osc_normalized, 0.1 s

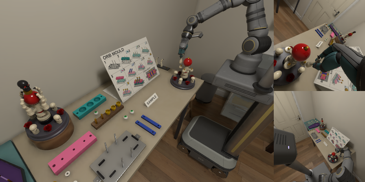R 406 192 991, 1 0 -100, -6 100 0, 1, tips 13 29 104, 14 47 105, 6 38 53. Base. Camera 83 1041 1400, 49 -59 -64, -77 -64 0

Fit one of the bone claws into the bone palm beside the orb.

[0.000, 0.000, 0.000, 0.000, 0.000, 0.000, 1.00, 0.000, 0.000, 0.000, 0.000, 0.000, 0.000, 0.000, 0.000, 0.000, 0.000, 0.000, 0.000]
